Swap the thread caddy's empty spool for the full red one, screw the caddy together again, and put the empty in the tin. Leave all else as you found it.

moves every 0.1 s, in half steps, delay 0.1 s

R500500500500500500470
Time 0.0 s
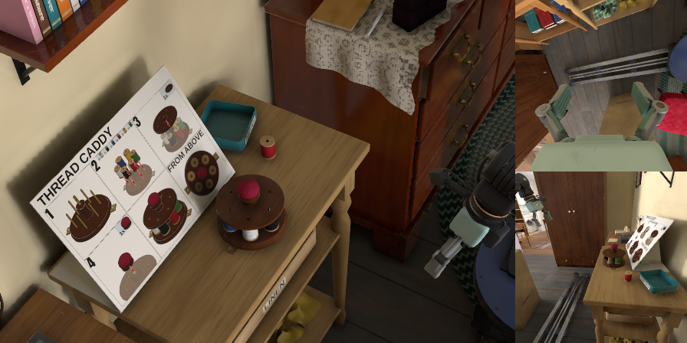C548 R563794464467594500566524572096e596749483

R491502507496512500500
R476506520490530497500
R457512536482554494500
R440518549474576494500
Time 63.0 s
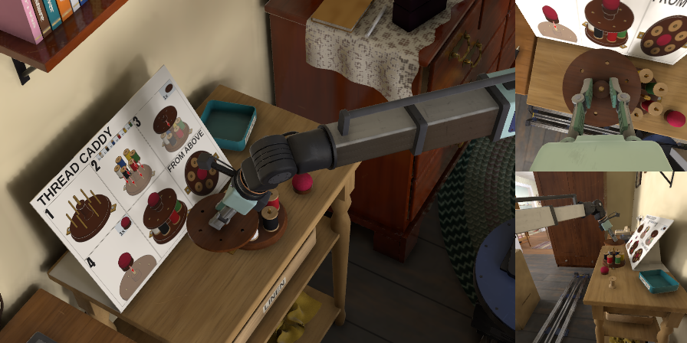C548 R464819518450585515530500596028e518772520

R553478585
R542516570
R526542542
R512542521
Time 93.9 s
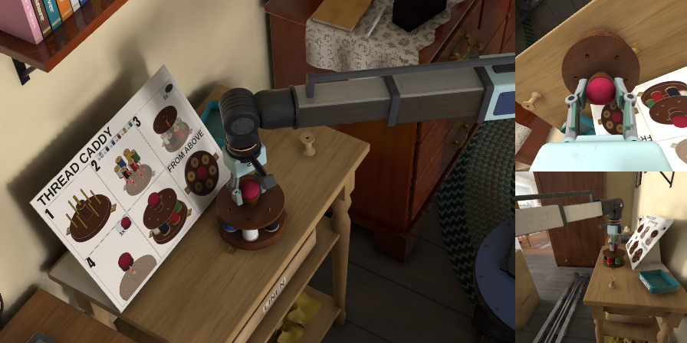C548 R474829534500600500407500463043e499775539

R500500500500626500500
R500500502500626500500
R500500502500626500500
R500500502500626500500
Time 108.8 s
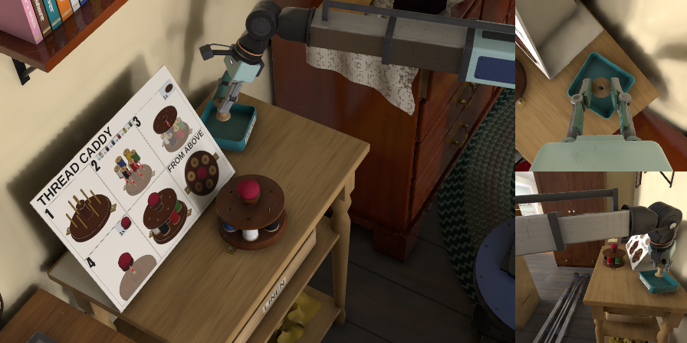C548 R458831603452586484468500595031e509784606

R504544496
R504548498
R502540498
R502528500
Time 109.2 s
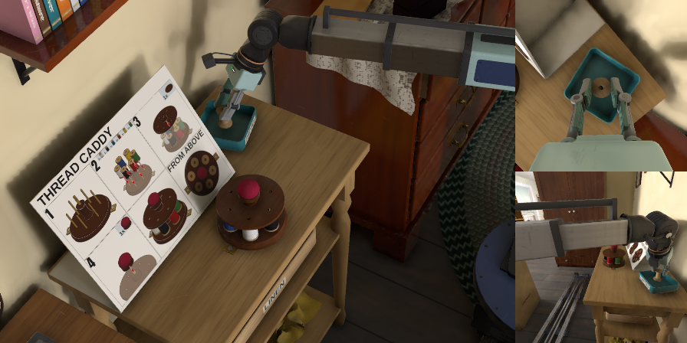C548 R458838602452586484468500595031e510789606

R500516500
R500510500500500500519
R500506500
hold
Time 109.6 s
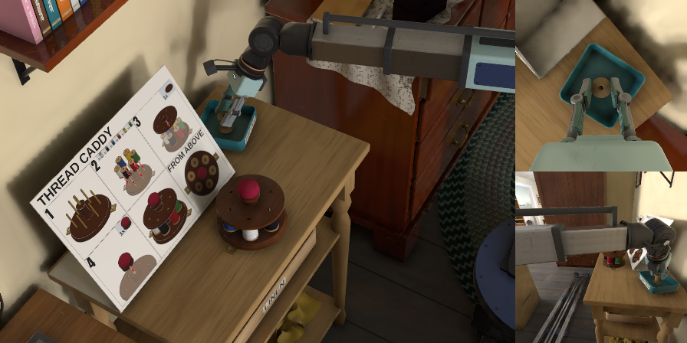C548 R459842602452586484468500595031e510792606

hold
hold
hold
R500486500
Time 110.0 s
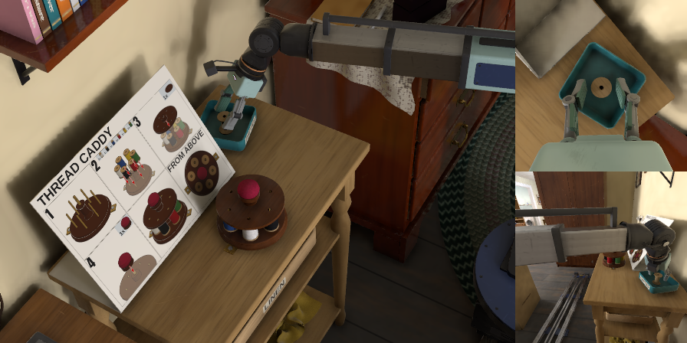C548 R459842602452586484468500595050e510793606

R500470500500500500540
R504448502500500500540
R512434503500500500540
R529420511500500500540
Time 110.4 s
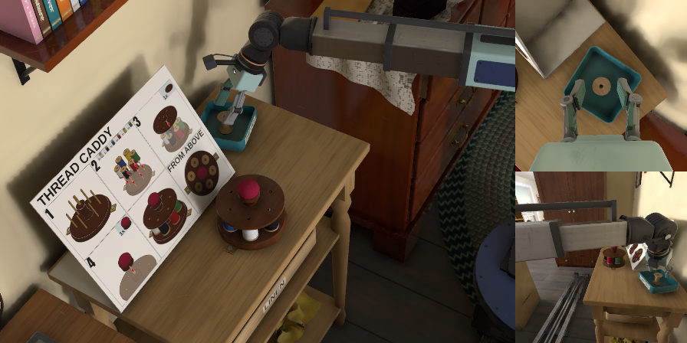C548 R459836602452586484468500595063e510789606

R547412514500500500522
R555414519
R553426517
R541446514
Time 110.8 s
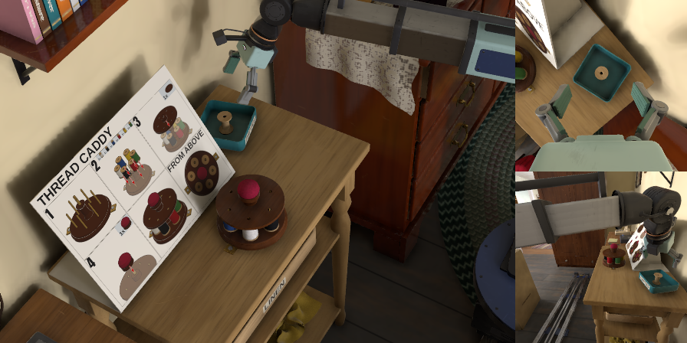C548 R468819605452586484468500595096e519773608

R527464508
R514482505
R506492503
hold
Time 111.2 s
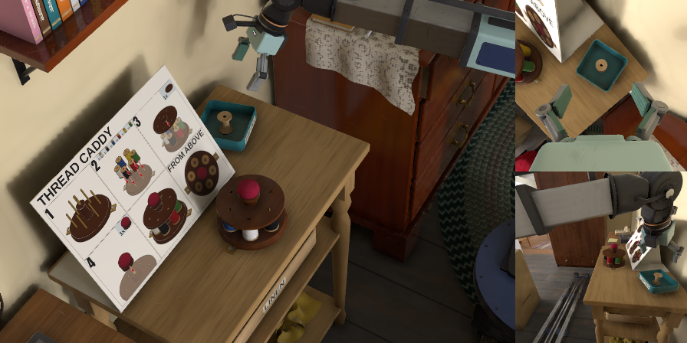C548 R472815607452586484468500595096e523769609

hold
hold
hold
hold
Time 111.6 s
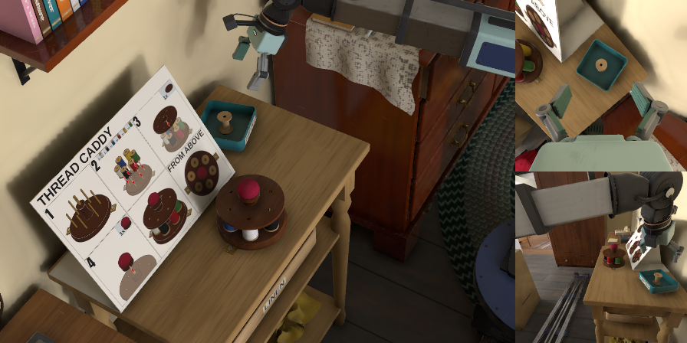C548 R472815607452586484468500595096e523769609

hold
hold
hold
hold
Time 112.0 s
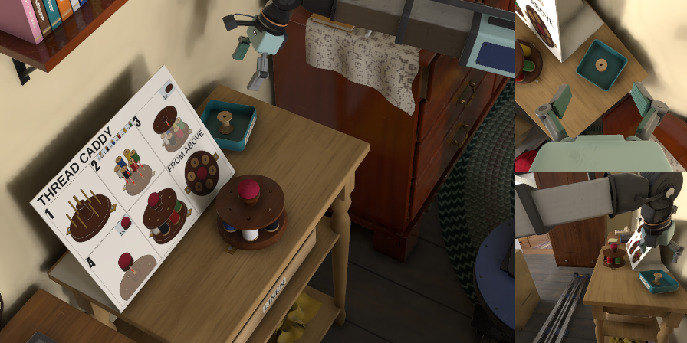C548 R472815607452586484468500595096e523769609

done
